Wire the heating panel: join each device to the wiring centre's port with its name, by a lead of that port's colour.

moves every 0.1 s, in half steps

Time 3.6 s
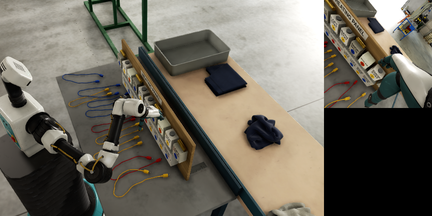C546 R497780497500600500569500572096t515488623i521606624m504606625r487607622l472604602e445778424

R499496503
Rm500498500
Ri498500500m500481499r500489501l500498501
Ri496500500m500456485r500458494l502476507
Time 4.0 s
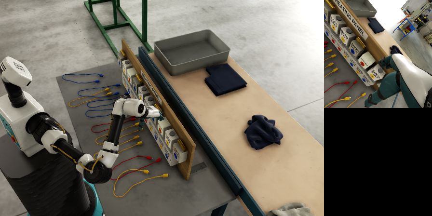C546 R497780497500600500569500572096t515488623i520606624m504593625r487599622l472602603e445777424

Ri495500500m502445462r502437467l506446496
Rm502460457r503450448l507439468
Ri498500500m502483469l505462455
Rl501489465
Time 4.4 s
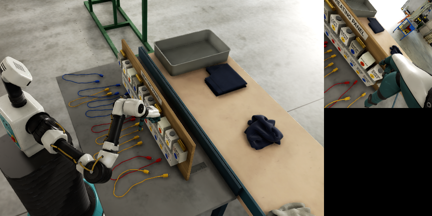C546 R497780497500600500569500572071t515488623i516605624m506544580r490539572l479537570e445777424

Rm500499494l500500486
Rm500500496r500501495l501500495
Rl501501497 B500502500
Rr500500498l501500498 B501508499
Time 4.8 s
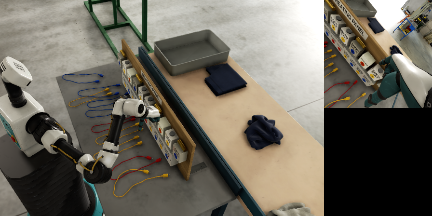C546 R497780497500600500569500572072t515488623i515605624m506544575r490540567l479538561e444777424

Rr500500499l500501499 B503517498
B504527498
B505536497
R495492512 B506543496
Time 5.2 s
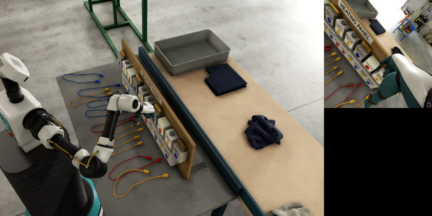C546 R489780506500600500570500571072t515488623i515606624m506544575r490540566l479539560e438777432

B508550495
B509556495
B509562495
B509565494
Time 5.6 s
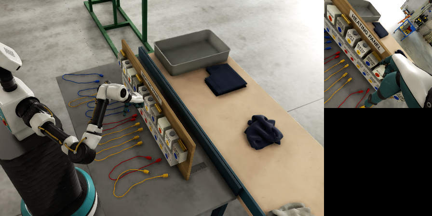C546 R475780523500600500571500570072t515488623i515606624m506544575r490540566l479539560e423777448

B510569494
B511571493
B511573493
B511573493
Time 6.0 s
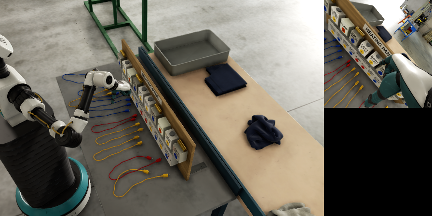C546 R457780544500600500572500569072t515488623i515606624m506544575r490540566l479539560e403777471

B511571494
B510569494
B510566494
B509561494
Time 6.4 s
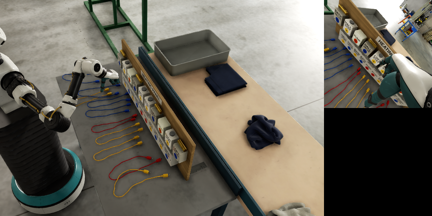C546 R440780565500600500574500568072t515488623i515606624m506544575r490540566l479539560e385777493

B508555495
B507549496
B506542497
B505535497
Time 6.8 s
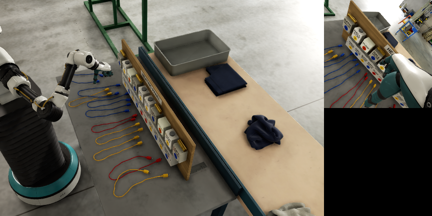C546 R429780580500600500574500567072t515488623i515606624m506544575r490540566l479539560e372777509

B504526497
B503518498
B501508499
hold
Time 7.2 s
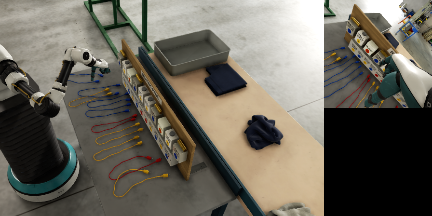C546 R425780585500600500575500566072t515488623i515606624m506544575r490540566l479539560e367777516

hold
B500500500
R495496507
R498502513500502500500
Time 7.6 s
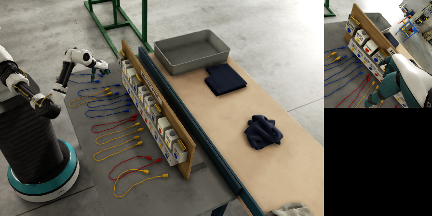C546 R425780584500600500575500566072t515488623i515606624m506544575r490540566l479539560e367777515

R507512512501506502500
R515522510501508502500
R520530512502512504500
R523540513503514505500
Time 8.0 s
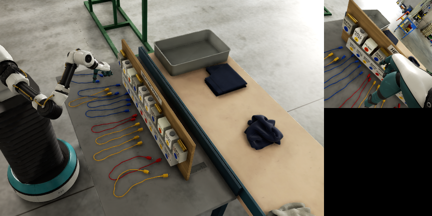C546 R428786586498600502579501561072t515488623i515606624m506544575r490540566l479539560e368781518

R524548519503516505500
R524556519503520505500
R524564523505524504500
R524572523506526506500
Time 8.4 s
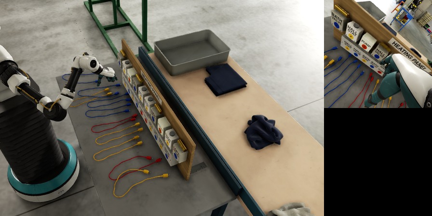C546 R433798590494600505587502549072t515488623i515606624m506544575r490540566l479539560e371792524

R522580524506530506500
R521584525506534506500
R516588525506536506500
R513592527508538507500
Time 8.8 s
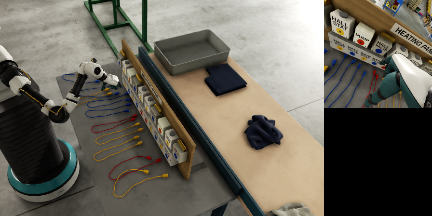C546 R437815595491599511596505529072t515488623i515606624m506544575r490540566l479539560e371809533

R507594526508542507500
R500596525509546504500
R494594526508548502500
R489586526509550500500
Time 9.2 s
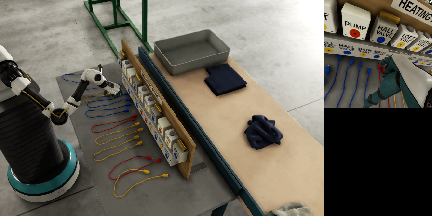C546 R438835600493598520600508498072t515488623i515606624m506544575r490540566l479539560e365826544

R485578527511552499500
R483566523511552496500
R483552523512552493500
R483540523512552489500
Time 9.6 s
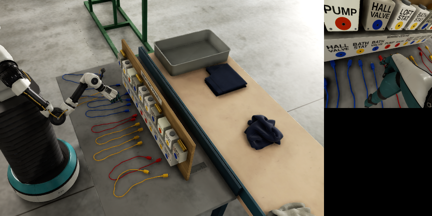C546 R435848605505595530593507463072t515488623i515606624m506544575r490540566l479539560e355840557

R482528521513550486500
R482516521512548484500
R481506520514544483500
R479498521514542483500
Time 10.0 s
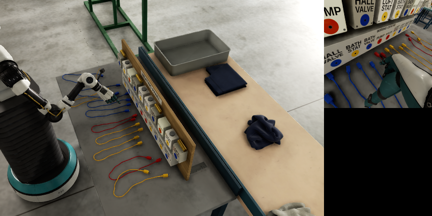C546 R433851609525591534577503436072t515488623i515606624m506544575r490540566l479539560e345848570

R477494517513540482500
R479490516511536483500
R478488514509532484500
R480486513509528484500
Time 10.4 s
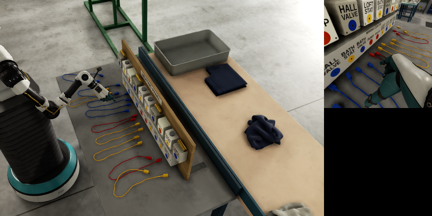C546 R430849612543584532559500420072t515488623i515606624m506544575r490540566l479539560e337851580

R479484512510526485500
R481486511508522486500
R482486510506518490500
R484488509504514491500
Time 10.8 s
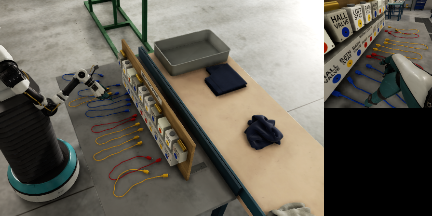C546 R427847614554579529547500412072t515488623i515606624m506544575r490540566l479539560e331852587

R488488507503510494500
R490492503502506495500
hold
hold
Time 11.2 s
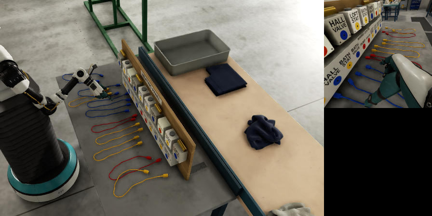C546 R426846615558577528544500410072t515488623i515606624m506544575r490540566l479539560e329852589

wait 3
R496494502
R495494503
hold
hold
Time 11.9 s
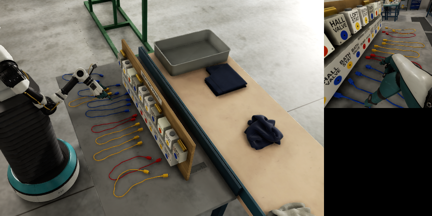C546 R426846615558577528544500410072t515488623i515606624m506544575r490540566l479539560e329852590

hold
R506504503500506500500t500510502i500490502
R515510510500510500500t500512501i500489501
R519516514500512500500t500513501i500486501
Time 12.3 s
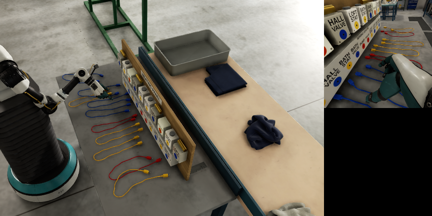C546 R428847616559577526540500408056t515498625i515595625m506544575r490540566l479539560e330852591

R519516514500510500500t500511500i500489500
R518516513500512500500t500511500i500488500
R518514513502512499500t500511500i500489500
R519514514502512499500t500510500i500488500
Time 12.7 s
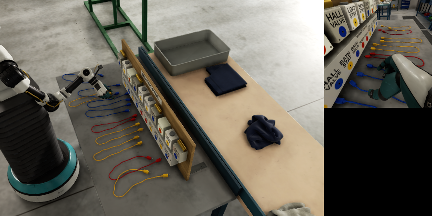C546 R432851618561577521532500405036t515511625i515580626m506544575r490540566l479539560e333850594

R519516514500510500500t500510500i500488500
R518516513500510500500t500509500i500490500
R518516513500512500500t500509500
R518514513500512500500t500502499i500495499l500500499
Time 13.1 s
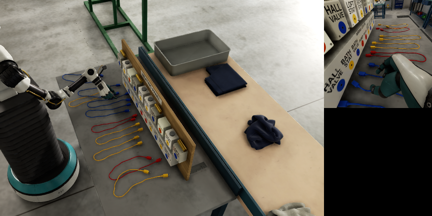C546 R436855621562577516525500403019t515522625i516569626m506544575r490540566l479539560e336847597

R519514514500512500500t501515496i502482495m500500497r500500498l500500498
R518516513500510500500t500505499i500495499m500500499r500500499l500500499
R518516513500510500500t501515497i501488497m500500498r500500498l500501499
R518514513500512500500t499495502i498510503m500500502r500500501l500500501
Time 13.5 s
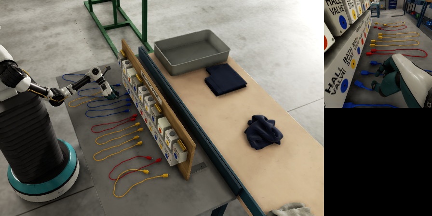C546 R441859623563577511518500402001t516534622i517557623m506544572r490540565l479539558e340843601

R520512512501512497500
R521514513501512497500t499492502
R520514512500510500500
R518512513500510500500
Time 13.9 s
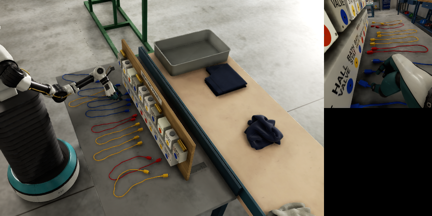C546 R445863626564577506510500400014t515526624i515567626m506544575r490540566l479539559e345839605

R516510509500510500500
R508506507
hold
hold
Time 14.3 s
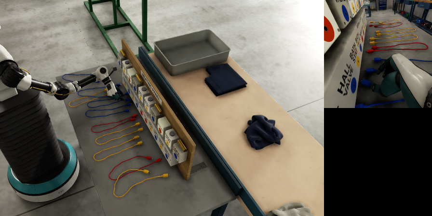C546 R447864627564576504506500400015t515526624i515567626m506544575r490540566l479539559e348835608

R497496499
hold
R503498501
R510502506500498500500
R519508510500496500500
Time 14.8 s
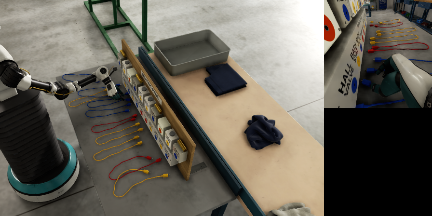C546 R448865627564577504506500400015t515526624i515567626m506544575r490540566l479539559e349834608

R528514514500494500500
R530520513500494500500
R524524510500494500500
R514522504
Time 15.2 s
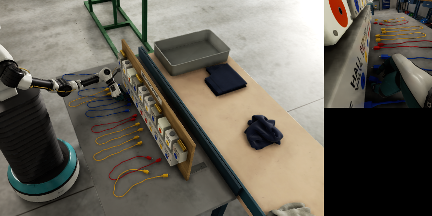C546 R454869629564577506510500401015t515526624i515567626m506544575r490540566l479539559e353829610

R505512502
R501504502
hold
hold
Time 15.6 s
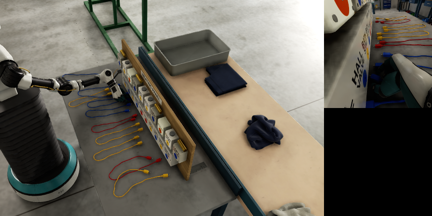C546 R455872630564577507511500401015t515526624i515567626m506544575r490540566l479539559e354828611

hold
Rt500506500i500493500
hold
Rt500506500i501493500
Rt500505500i501493500
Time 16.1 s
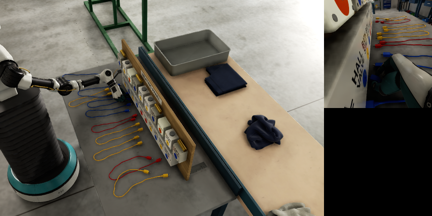C546 R455872630564577507511500401006t515531624i515561626m506544575r490540566l479539559e354828611

Rt500504500i501493500
Rt501504499i501493498m500500499
Rt501513495i502486494m500500497r500500498l500501498
Rt503522491i504479490r500500497l501500497
